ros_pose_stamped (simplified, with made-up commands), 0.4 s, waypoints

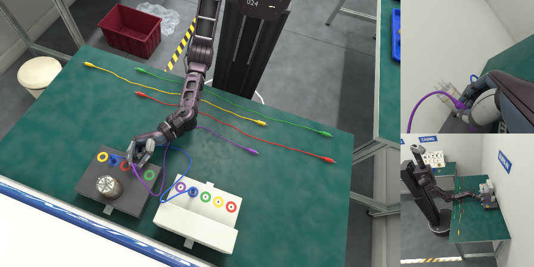R 679 -246 87, 99 -1 -11, 0 -100 3, 7, tips 12 29 104, 20 49 106, 5 48 105, -9 35 47, -18 35 43. Base. Camera 848 -58 713, -44 -5 -90, -23 97 6
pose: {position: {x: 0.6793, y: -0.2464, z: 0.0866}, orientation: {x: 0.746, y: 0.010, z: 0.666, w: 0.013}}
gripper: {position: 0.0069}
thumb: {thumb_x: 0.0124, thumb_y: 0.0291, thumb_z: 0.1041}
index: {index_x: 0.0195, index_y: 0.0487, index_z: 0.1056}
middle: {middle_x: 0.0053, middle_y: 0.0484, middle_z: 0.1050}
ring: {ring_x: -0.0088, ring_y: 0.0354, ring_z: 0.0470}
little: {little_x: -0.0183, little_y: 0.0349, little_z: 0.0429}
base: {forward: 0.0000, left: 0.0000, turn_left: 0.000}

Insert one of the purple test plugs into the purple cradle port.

pose: {position: {x: 0.6793, y: -0.2461, z: 0.0767}, orientation: {x: 0.746, y: 0.009, z: 0.666, w: 0.012}}
gripper: {position: 0.0000}
thumb: {thumb_x: 0.0153, thumb_y: 0.0523, thumb_z: 0.0942}
index: {index_x: 0.0174, index_y: 0.0360, index_z: 0.1005}
middle: {middle_x: 0.0044, middle_y: 0.0384, middle_z: 0.1002}
ring: {ring_x: -0.0090, ring_y: 0.0356, ring_z: 0.0468}
little: {little_x: -0.0179, little_y: 0.0349, little_z: 0.0428}
base: {forward: 0.0000, left: -0.0001, turn_left: 0.000}
